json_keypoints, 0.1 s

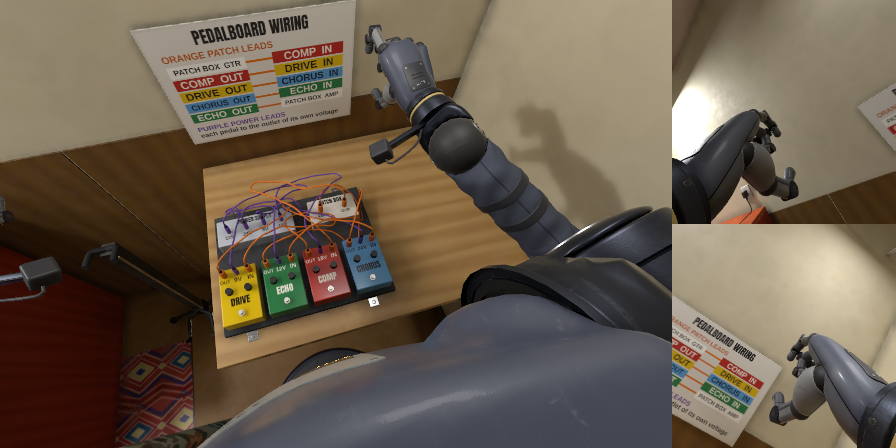R 524 -287 420, 84 0 -54, 54 -1 84, 34, tips 15 13 110, 15 80 110, 6 43 74, -10 40 66, -22 39 59. L 520 286 438, 86 0 -50, -50 0 -86, 33, tips 15 -13 110, 15 -80 110, 7 -43 74, -10 -40 66, -21 -39 60. Base. Head -25 61. Camera 110 -28 738, 45 -21 -87, -42 -91 0
{"right": {"points": [423.3, -286.7, 485.0, 509.3, -286.8, 397.0, 538.8, -287.3, 442.5], "thumb": [14.6, 12.6, 109.6], "index": [15.2, 80.3, 110.3], "middle": [6.5, 43.5, 73.9], "ring": [-9.8, 40.2, 66.1], "little": [-21.5, 39.0, 59.3]}, "left": {"points": [416.7, 285.6, 498.7, 507.0, 285.6, 415.3, 533.8, 285.5, 461.5], "thumb": [14.9, -13.2, 109.7], "index": [15.2, -80.1, 110.4], "middle": [6.6, -43.1, 74.0], "ring": [-9.9, -40.3, 66.2], "little": [-21.5, -38.9, 59.7]}, "base": [0.0, 0.0, 0.000], "head": [-0.437, 1.057]}

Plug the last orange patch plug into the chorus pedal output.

{"right": {"points": [417.4, -285.8, 496.0, 507.5, -285.8, 412.2, 534.9, -286.3, 459.5], "thumb": [14.9, 11.8, 108.8], "index": [15.0, 80.9, 110.3], "middle": [6.5, 43.5, 73.4], "ring": [-9.8, 40.3, 65.9], "little": [-20.7, 38.8, 59.4]}, "left": {"points": [416.6, 285.7, 498.8, 506.8, 285.6, 415.2, 533.9, 285.6, 461.9], "thumb": [15.0, -13.3, 109.8], "index": [14.7, -80.7, 110.2], "middle": [6.6, -43.1, 74.1], "ring": [-10.0, -40.2, 65.7], "little": [-21.4, -39.1, 59.8]}}
